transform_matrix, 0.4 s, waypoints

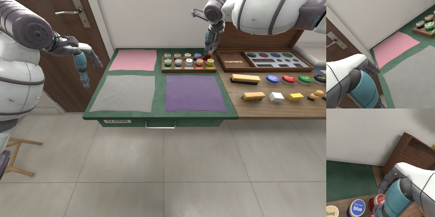R 958 -254 878, -1 0 -100, 80 -61 -1, 29, tips 21 28 153, 30 75 155, 6 78 155. L 698 321 896, 0 0 -100, -100 0 0, 119, tips 21 13 152, 30 -130 154, 6 -130 154. Base. Camera 253 1 1221, 62 1 -79, 2 -100 0
right matrix: 0.605 0.796 -0.007 0.958 0.796 -0.605 0.000 -0.254 -0.004 -0.005 -1.000 0.878; gripper: 0.029; thumb: 0.021 0.028 0.153; index: 0.030 0.075 0.155; middle: 0.006 0.078 0.155
left matrix: 0.000 -1.000 0.000 0.698 -1.000 0.000 0.000 0.321 0.000 0.000 -1.000 0.896; gripper: 0.119; thumb: 0.021 0.013 0.152; index: 0.030 -0.130 0.154; middle: 0.006 -0.130 0.154
base: 0.000 0.000 0.000

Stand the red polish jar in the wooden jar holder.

right matrix: 0.605 0.796 -0.007 0.960 0.796 -0.605 0.000 -0.253 -0.004 -0.006 -1.000 0.872; gripper: 0.014; thumb: 0.022 0.044 0.150; index: 0.030 0.067 0.152; middle: 0.006 0.073 0.153
left matrix: 0.000 -1.000 -0.001 0.698 -1.000 0.000 0.000 0.321 0.000 0.001 -1.000 0.896
